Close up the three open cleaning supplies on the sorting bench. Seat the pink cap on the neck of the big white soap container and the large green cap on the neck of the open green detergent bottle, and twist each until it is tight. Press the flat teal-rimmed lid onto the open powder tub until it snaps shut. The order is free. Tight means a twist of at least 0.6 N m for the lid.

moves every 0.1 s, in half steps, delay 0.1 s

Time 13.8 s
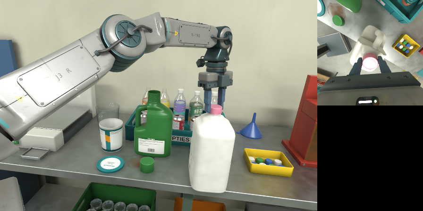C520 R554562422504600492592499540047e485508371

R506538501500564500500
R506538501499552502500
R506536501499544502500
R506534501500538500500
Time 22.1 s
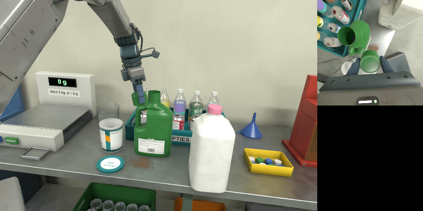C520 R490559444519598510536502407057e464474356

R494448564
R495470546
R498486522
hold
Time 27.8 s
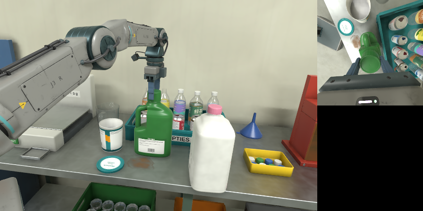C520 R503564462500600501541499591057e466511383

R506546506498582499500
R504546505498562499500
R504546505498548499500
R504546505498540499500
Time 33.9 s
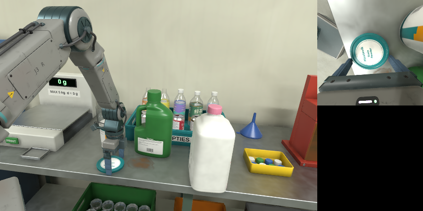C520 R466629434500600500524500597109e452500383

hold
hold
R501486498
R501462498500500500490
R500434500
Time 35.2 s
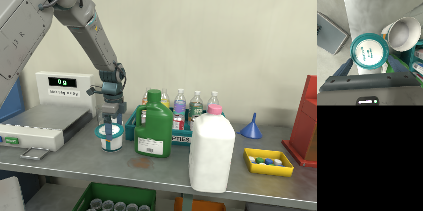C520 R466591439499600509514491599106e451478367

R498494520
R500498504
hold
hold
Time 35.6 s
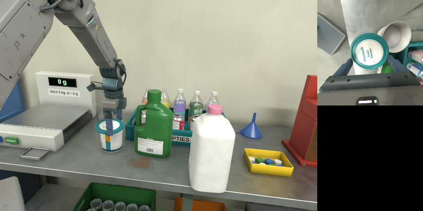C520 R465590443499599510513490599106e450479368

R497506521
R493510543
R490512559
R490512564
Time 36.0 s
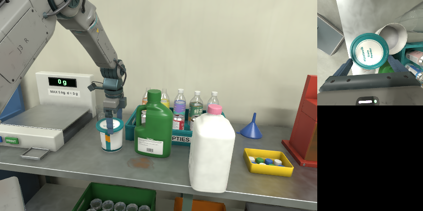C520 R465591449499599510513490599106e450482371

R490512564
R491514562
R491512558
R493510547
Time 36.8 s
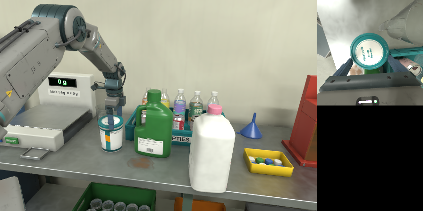C520 R461596467499599510513490599106e448499383

R499502509
R500500507
R500502504497500501500
R501502503494500499500
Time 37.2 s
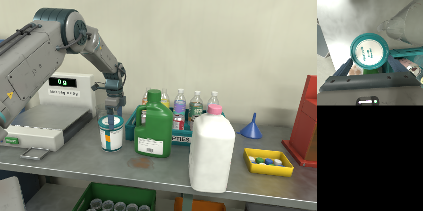C520 R461597469498599510513490599106e448501384

R499506502492500498500
R500506500489500498500
R501506498489500498500
R501506498491500499500
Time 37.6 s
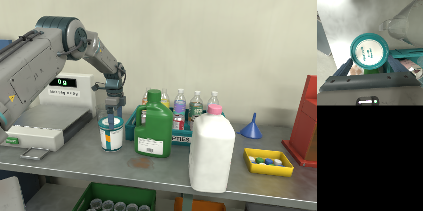C520 R461598469499600503513497599106e447505386

R500504496
hold
hold
hold
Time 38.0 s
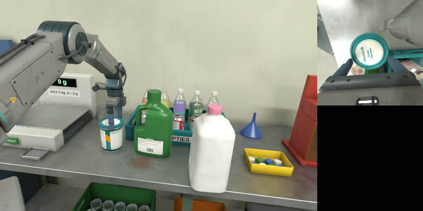C520 R461598469500600500513500599106e447508388

hold
R500500500498500499510
hold
R499498502
R500490500
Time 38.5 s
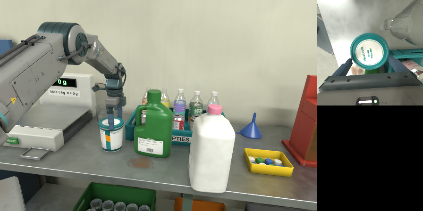C520 R461598469500600499513501599110e447508388

R498482499
R497478501
R492482502
R485488502
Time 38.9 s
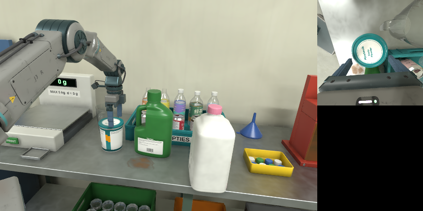C520 R461595469500600500513500599110e447507387

R476494502500500500460
R476500502500500500460
R480506502500500500465
R489510503
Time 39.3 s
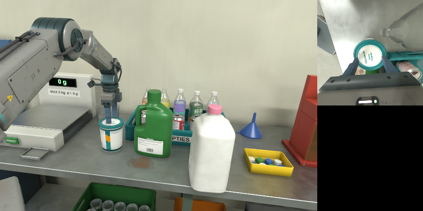C520 R456594469500600500513500599070e445506387

R496512500
R500514500
R501516498
R500520500
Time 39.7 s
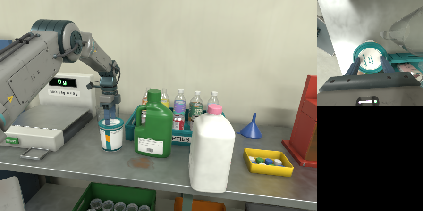C520 R455596470500600500513500599060e444507388

R501530498
R501538498
R500542500
R500544500
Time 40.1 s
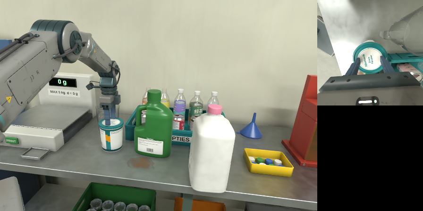C520 R455597469500600501513499599060e444508388

hold
hold
R500520500500500500500
R498494499500500500540
R499466495500500500540
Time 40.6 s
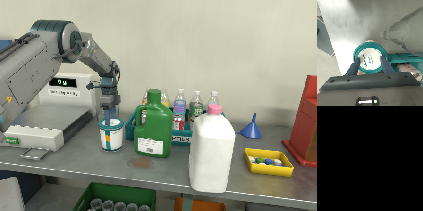C520 R455597469500600501513499599060e444508388

R497438489503500499540
R497426475518500497517
R495428462535500496500
R495428455551500493500
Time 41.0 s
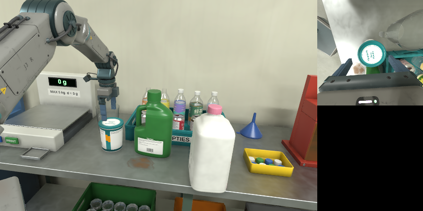C520 R454585466501600509513491599110e443497383

R494430459562500490500
R494434464568498492500
R494440464561498492500
R497446466545500495500
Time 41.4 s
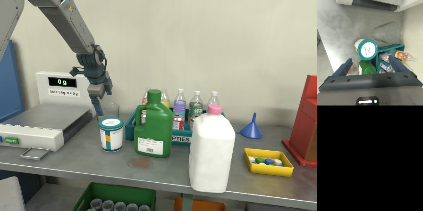C520 R453571458507586551511449585110e440471360

R496468479525500497500
hold
hold
hold
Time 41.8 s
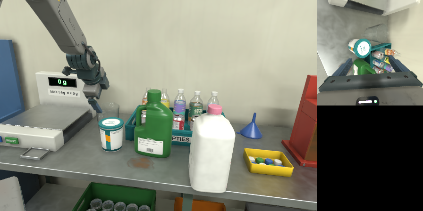C520 R453565454509576564510436576110e438463350

hold
hold
hold
hold
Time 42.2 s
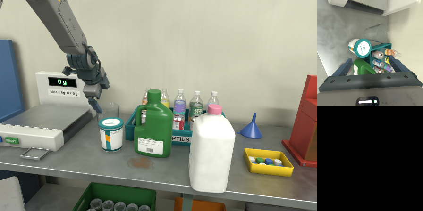C520 R453565454509577564510436576110e438463350

hold
hold
hold
hold
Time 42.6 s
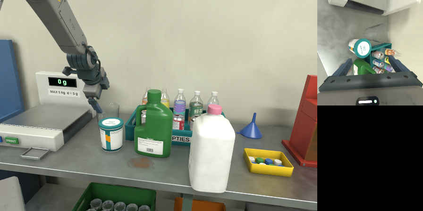C520 R453565454509577564510436576110e438463350

hold
hold
hold
hold
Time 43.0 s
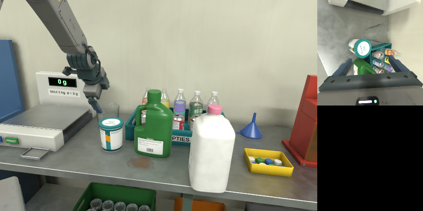C520 R453565454509577564510436576110e438463350

done
